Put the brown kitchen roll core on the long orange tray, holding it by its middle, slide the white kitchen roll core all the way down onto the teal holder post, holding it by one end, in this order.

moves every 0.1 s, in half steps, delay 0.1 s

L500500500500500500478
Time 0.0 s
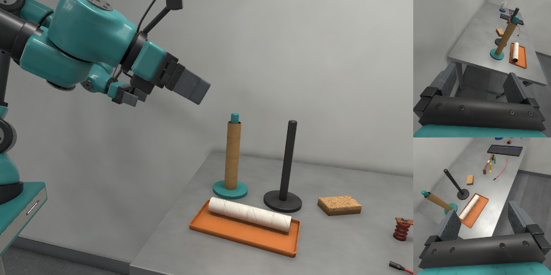C518 R500521376583551523527500404094 L444555519593535485485497401094

L508502497499506498500
L521506491498516497500
L542512485496524495500
L562516479495530494500
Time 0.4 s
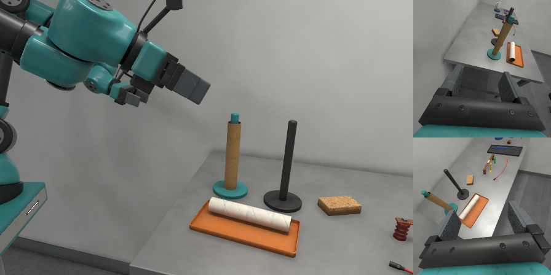C518 R500521376583551523527500404094 L447556518592533477477496403072

L579520473495534497500
L586524470496534498500
L590524469498532497500
L592526471498530497500
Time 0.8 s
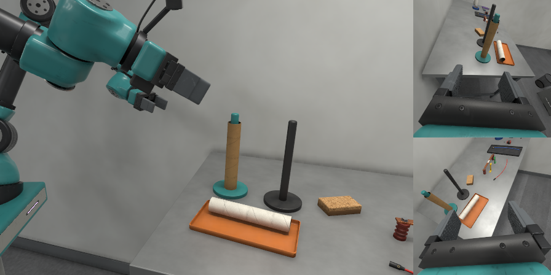C518 R500521376583551523527500404094 L465561512584529453453493412072

L589526470499526496500
L589526468500526497500
L589526468503526498500
L591528466503526498500
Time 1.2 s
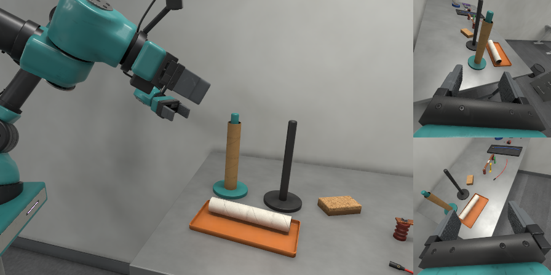C518 R500521376583551523527500404094 L485566505572527436435494424072

L585528466503524498500
L585528463506526498500
L581528461507526499500
L577530459510526500500
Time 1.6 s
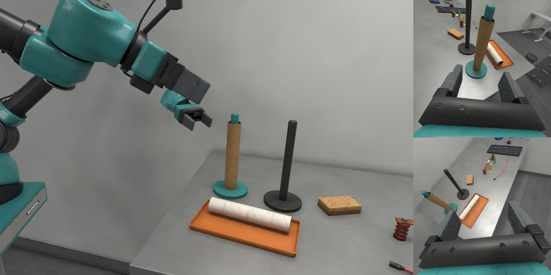C518 R500521376583551523527500404094 L504573497558529424421498439072

L563526463511524501500
L545522467511520504500
L524514476508514504500
L510508487
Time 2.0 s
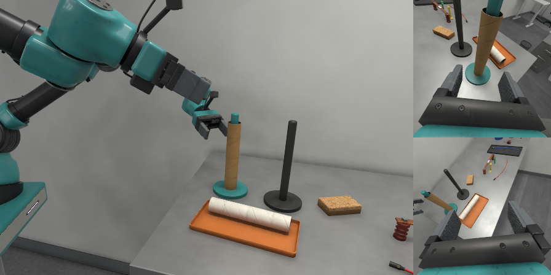C518 R500521376583551523527500404094 L516578490543537418411500454072

hold
L500500500500500500500
hold
L500500500
L500500500500500500481
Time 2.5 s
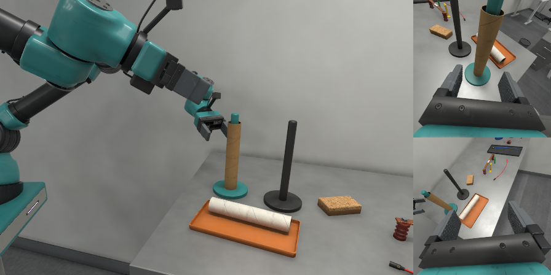C518 R500521376583551523527500404094 L517579489542538417411500455072

L505506491
L511512478
L519524459
L528532445
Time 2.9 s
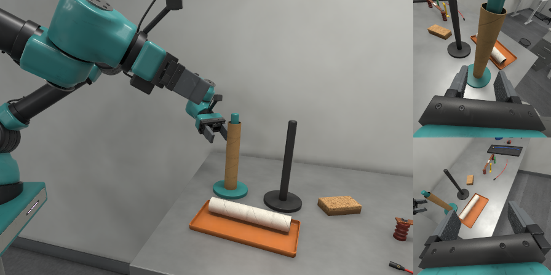C518 R500521376583551523527500404094 L519581485542538417411500455053

L533538433
L533534433
L528526442
L520518458
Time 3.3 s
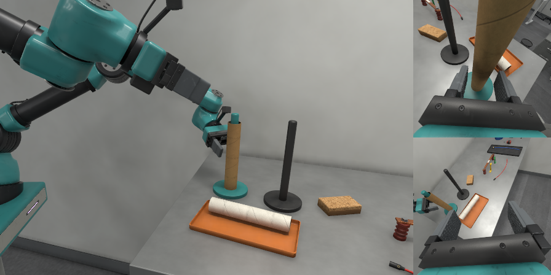C518 R500521376583551523527500404094 L526589471541538417411500455053

L513512477
L505504491
hold
hold
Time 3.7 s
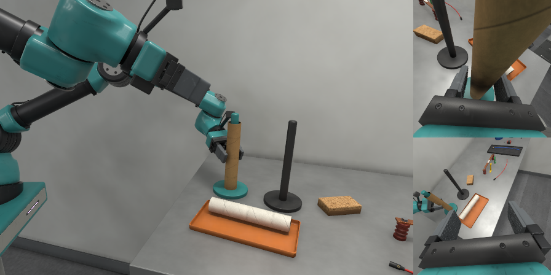C518 R500521376583551523527500404094 L528590467542538417411500455053

L498500501498500501495
hold
L500500500500500500495
L500500500500500500495
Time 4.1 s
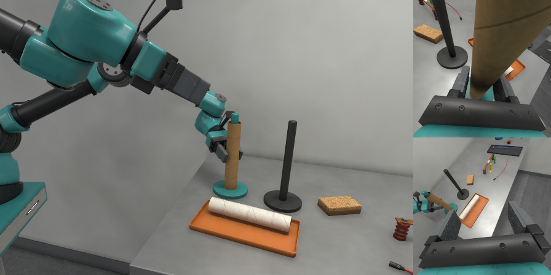C518 R500521376583551523527500404094 L528590467542537417411499455046

L500500500500500500495
L500500500500500500495
hold
L500500500500500500495
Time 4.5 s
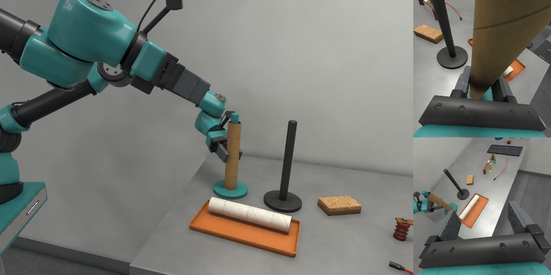C518 R500521376583551523527500404094 L528590467542537417411500455042

L500500500500500500504
L500488500
L500470500
L500444500
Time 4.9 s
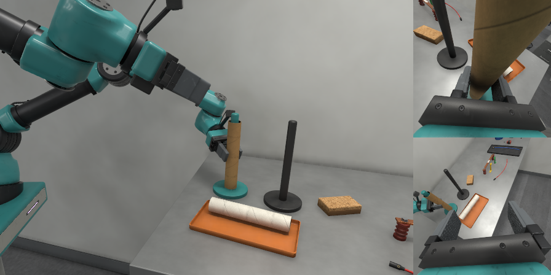C518 R500521376583551523527500404094 L528589467541537417411499455041

L500422500
L500406500
L500398500
L500394500
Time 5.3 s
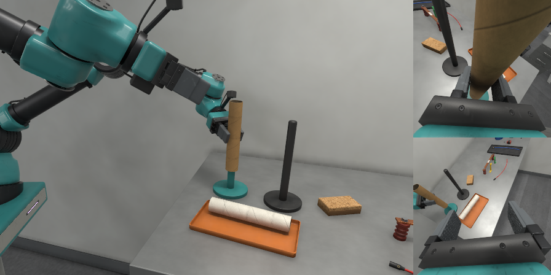C518 R500521376583551523527500404094 L528571467541538417411500455041

L500392500
L499392498
L500396500
L502394499
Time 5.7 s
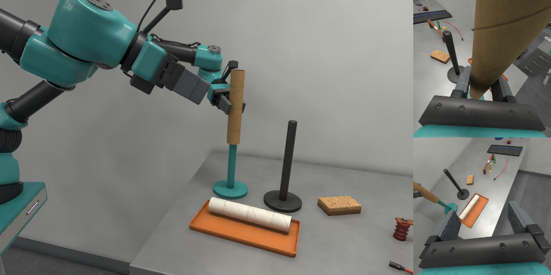C518 R500521376583551523527500404094 L528547467541538417411499455041

L500398500
L499410498499500498500
L500432500
L501458502
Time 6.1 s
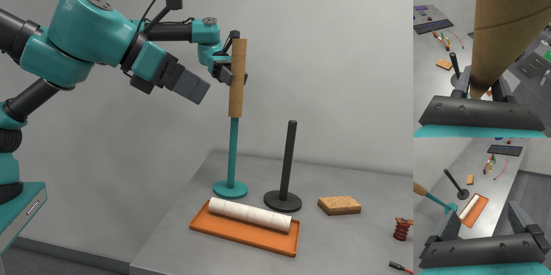C518 R500521376583551523527500404094 L528526467542538417411500455041

L500480500
L500494497
hold
L500500500
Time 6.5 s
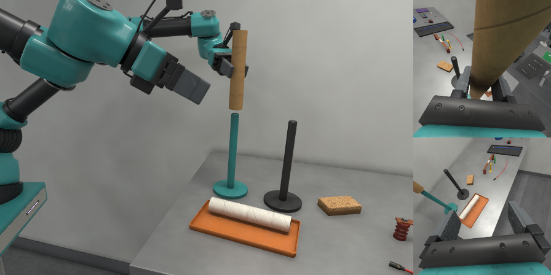C518 R500521376583551523527500404094 L528522467542537417411500455041

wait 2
L500494500505502493500
L500482497512504486500
L502480493518504478500
L501486489523506474500
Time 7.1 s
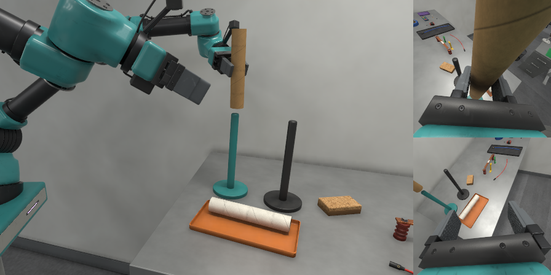C518 R500521376583551523527500404094 L528520467542539418410506457041

L502496486526508475500
L502502480527510476500
L503510478525512477500
L500518474527514479500
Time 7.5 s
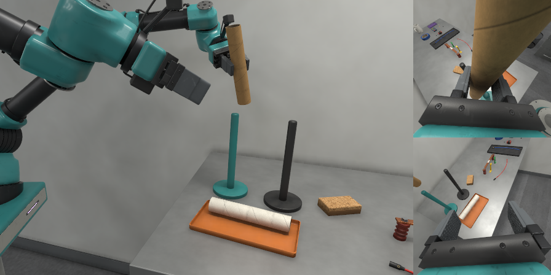C518 R500521376583551523527500404094 L529519463545545423411531466041

L502526470528514480500
L502530468528516480500
L501534466526518482500
L501538463528518483500
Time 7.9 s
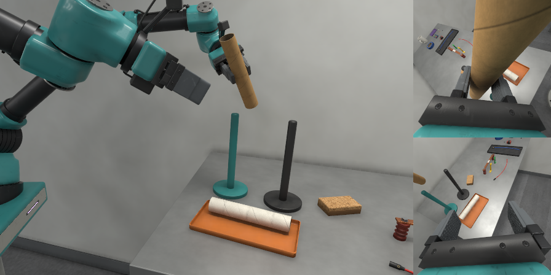C518 R500521376583551523527500404094 L529524457544554428415550485041

L503544462528518483500
L500548459526520485500
L502552460526520485500
L503552459527520486500
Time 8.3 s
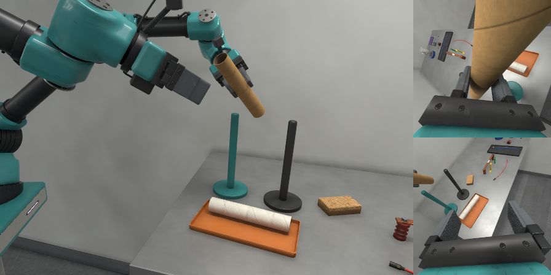C518 R500521376583551523527500404094 L530534449541562434422562509041

L502556458526522487500
L500558459526524487500
L502558460524524486500
L502560460524524486500
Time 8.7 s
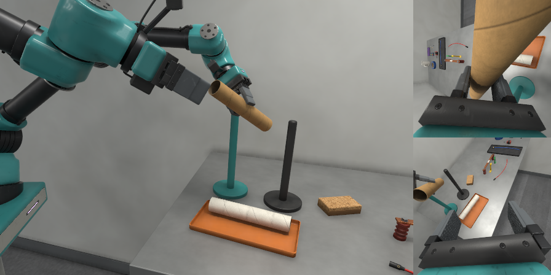C518 R500521376583551523527500404094 L530546440538571440432565535041

L502560460526524487500
L500560459524524489500
L502562460524526489500
L503562465523526487500
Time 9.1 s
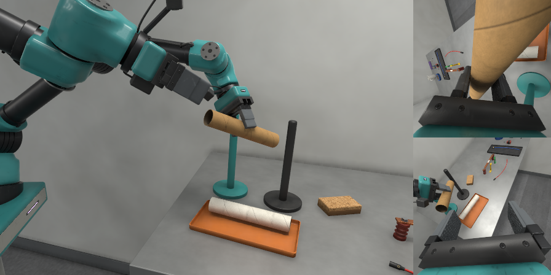C518 R500521376583551523527500404094 L530559431534578447448562558041

L503560465523526487500
L501560466523526487500
L500560467521526488500
L502556470521528488500
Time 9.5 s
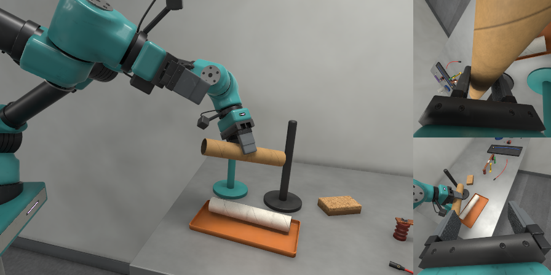C518 R500521376583551523527500404094 L531573423532583455468554578041

L502556473521528488500
L500554474521528488500
L501554476521528488500
L502550480521528488500
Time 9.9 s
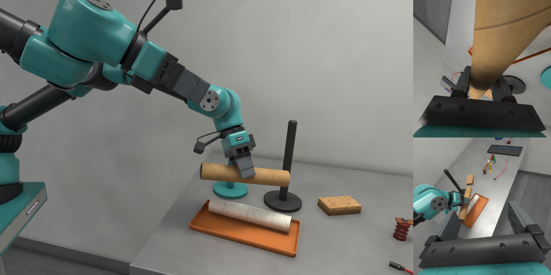C518 R500521376583551523527500404094 L531585417530588462491542590041

L502546483521528488500
L502542486520528489500
L500542490520528489500
L499538493515524490500
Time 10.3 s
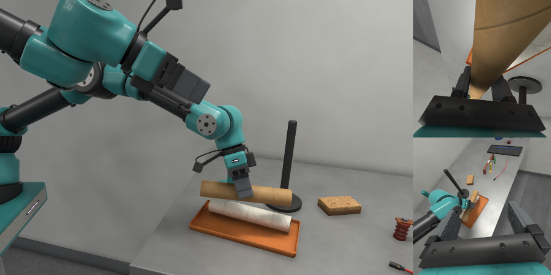C518 R500521376583551523527500404094 L532596413530590470514527595041

L499528496511516494500
L500514500506508498500
L500504500
hold
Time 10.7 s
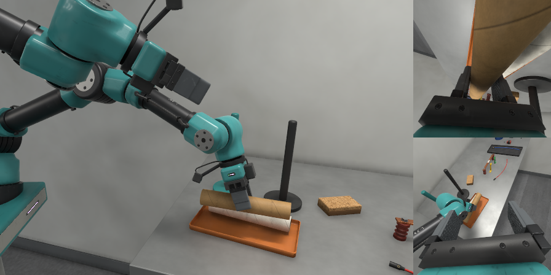C518 R500521376583551523527500404094 L532602412531591474528518594041

hold
L499518496
L501540492501500502500
L500556490
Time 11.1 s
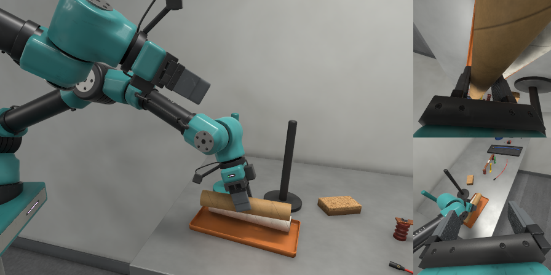C518 R500521376583551523527500404094 L532604411530592474528518594041

L498556488
L497546490
L498532494
L499514498
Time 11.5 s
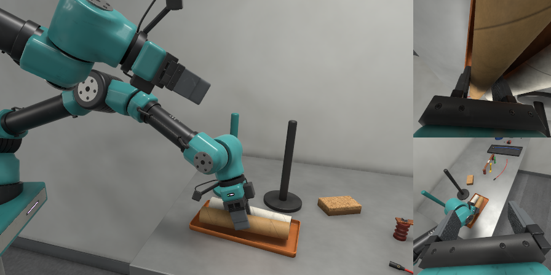C518 R500521376583551523527500404094 L531615409530592474528517594041

hold
hold
hold
L500500500500502500511
hold
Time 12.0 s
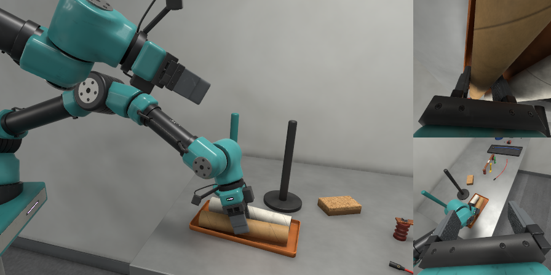C518 R500521376583551523527500404094 L531617409530592474528518594041

hold
hold
hold
hold
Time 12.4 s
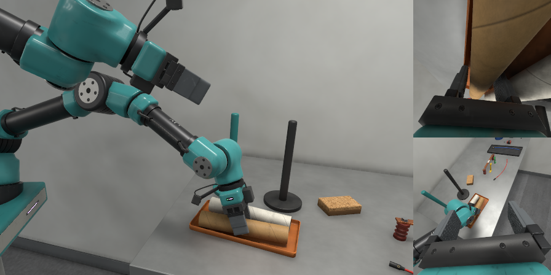C518 R500521376583551523527500404094 L531617409530592474529518594052

L500492503
L499474506
L497454512
L493438521
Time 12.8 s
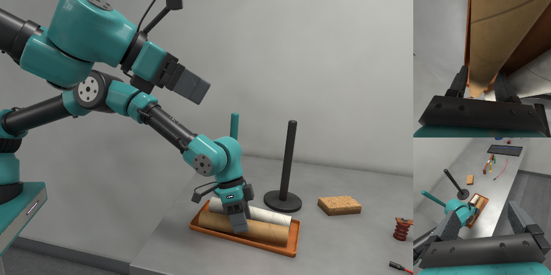C518 R500521376583551523527500404094 L531614410530592474529518594052

L487440528506500501500
L477452536513504500500
L470472539522508498500
L468488543529508495500
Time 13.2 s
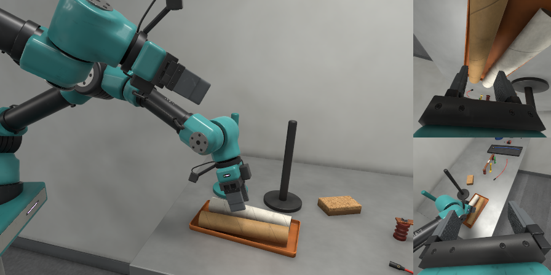C518 R500521376583551523527500404094 L528602416530593478530513595052

L468502540532510495500
L467508542533510497500
L467512539530508496500
L472514535520506497500
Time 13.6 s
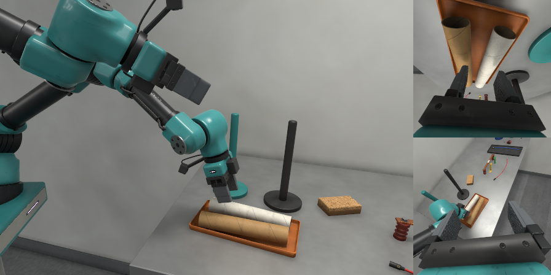C518 R500521376583551523527500404094 L521601425532595498537490592052

L478512527512504498500
L490506516506502501500
L497502505503500500500
hold
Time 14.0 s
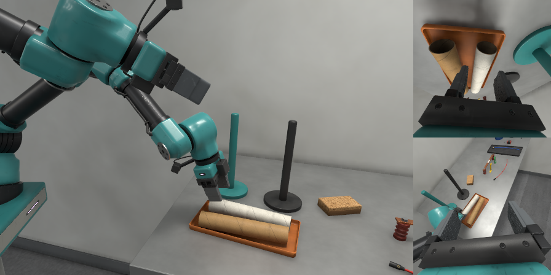C518 R500521376583551523527500404094 L516603431533594507540480589052

hold
hold
L501518504
L502534509
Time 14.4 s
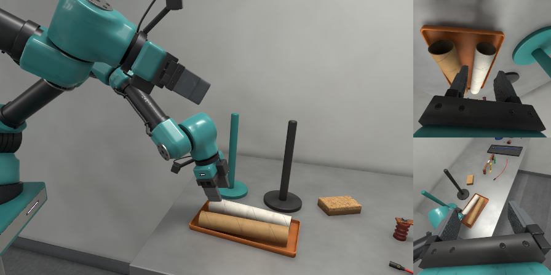C518 R500521376583551523527500404094 L516604431533594507539479590052

L502544512500498500500
L503546510
L505544509
L503536508
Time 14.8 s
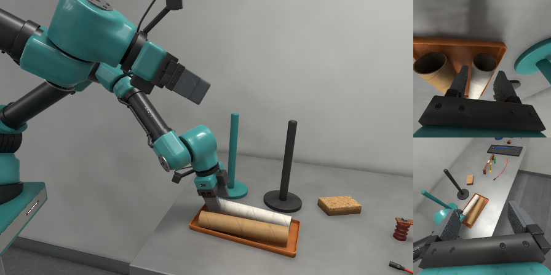C518 R500521376583551523527500404094 L516614433533594507539479590052

L501518504
hold
L500500500
hold
L500500500500500500495
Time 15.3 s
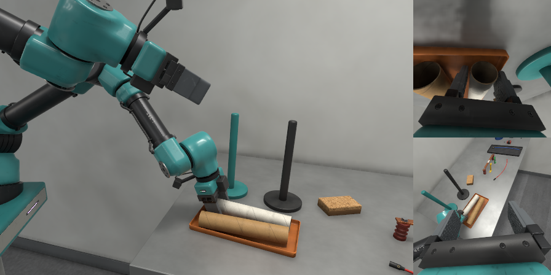C518 R500521376583551523527500404094 L517617434533594507539479590052

hold
L502500499500500500495
L502500499500500500495
L500500500
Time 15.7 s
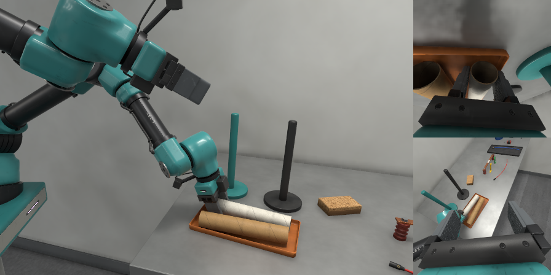C518 R500521376583551523527500404094 L517617434533594507539479590044

L500500500500500500495
L500500500
L500500500500500500495
L500498500500500500504
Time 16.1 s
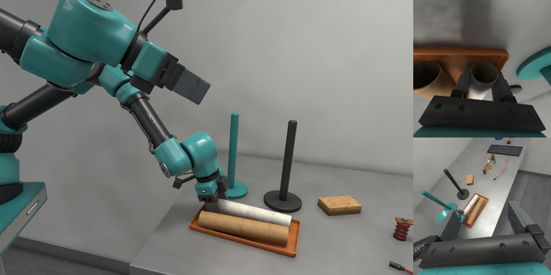C518 R500521376583551523527500404094 L517617434533594507539479590042

L499486498
L496472495
L497460492
L497454490
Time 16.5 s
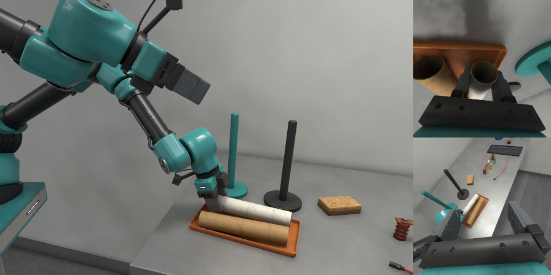C518 R500521376583551523527500404094 L516613433533594507539479590041

L495458491
L495466494
L499476496
L500490497
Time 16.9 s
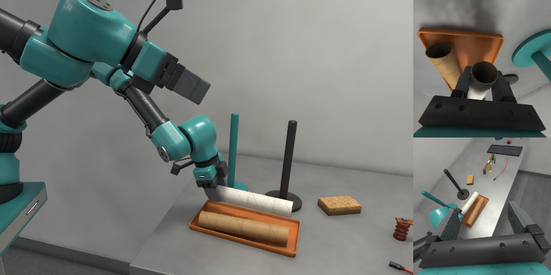C518 R500521376583551523527500404094 L516604432533594507539479590041

hold
hold
L495484504507506502500
L489466506515514503500
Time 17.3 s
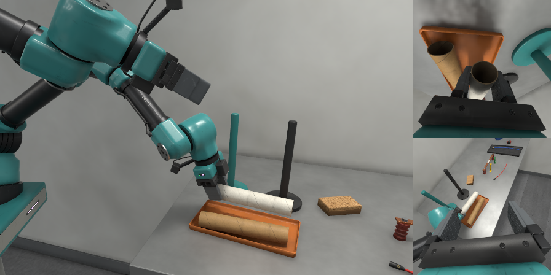C518 R500521376583551523527500404094 L515604432533594508539479589041

L487452510524518504500
L487446516528522506500
L485440520528524506500
L485432522531524506500
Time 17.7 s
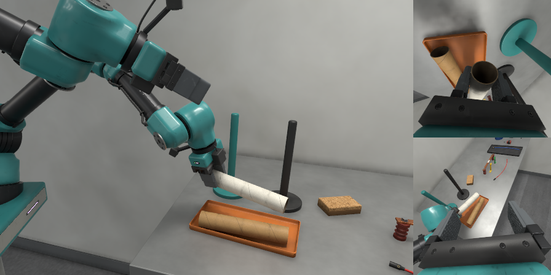C518 R500521376583551523527500404094 L513593434531593520553466577041

L486426524531522506500
L487422526531522506500
L490416529529524505500
L491416530529524505500
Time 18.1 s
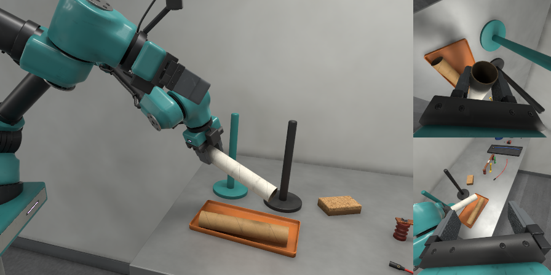C518 R500521376583551523527500404094 L510576440532588535568453556041

L491412530531522506500
L494408531531524506500
L498408532528524506500
L500406533529524505500
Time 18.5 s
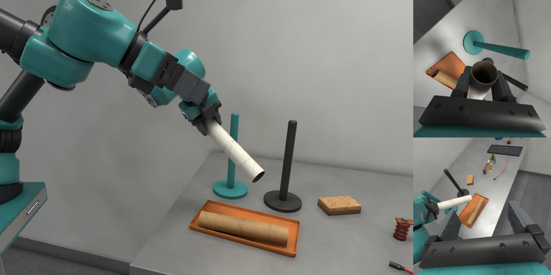C518 R500521376583551523527500404094 L508556447535580548579447531041

L502406532531524506500
L506406533531524506500
L510412533529522505500
L514414530529522505500
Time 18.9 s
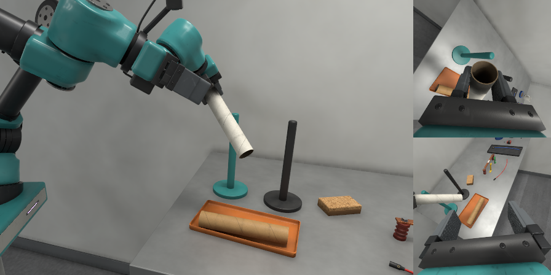C518 R500521376583551523527500404094 L509535454541571558585447504041

L516414530531524506500
L520420528529524505500
L523424525529524505500
L525428526529524505500
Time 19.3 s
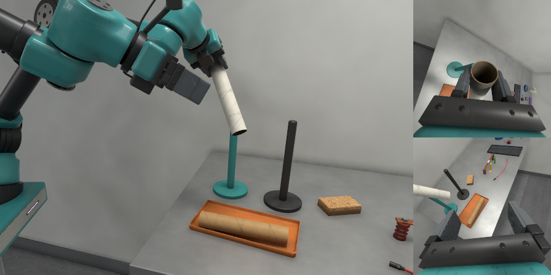C518 R500521376583551523527500404094 L513516460549559564586454477041

L527432524529524505500
L527438522529524505500
L529446518532526505500
L529456518532524505500
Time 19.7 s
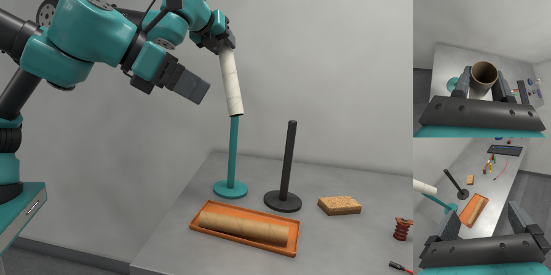C518 R500521376583551523527500404094 L518502465559547566581466452041

L527466514529524505500
L527472512528524506500
L525482509528524506500
L525494506529524505500
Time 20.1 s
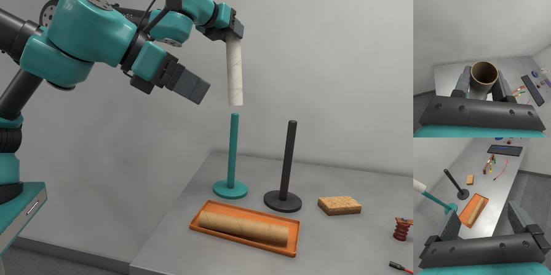C518 R500521376583551523527500404094 L525495468568536564572483432041

L521506504527522504500
L517514502521518504500
L510512500512512503500
L506508501
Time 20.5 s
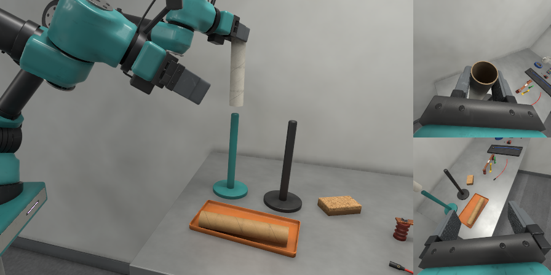C518 R500521376583551523527500404094 L529496469576527558561499421041

hold
hold
hold
L501518502
L502534503
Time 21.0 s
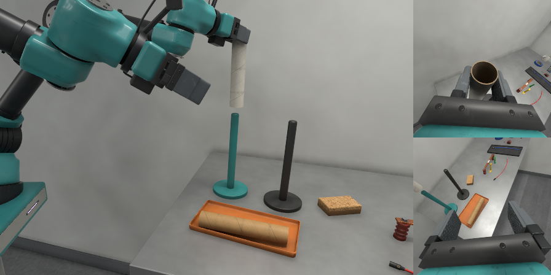C518 R500521376583551523527500404094 L529497469577527558560500420041

L501544502
L500548500
L502560499
L501574502
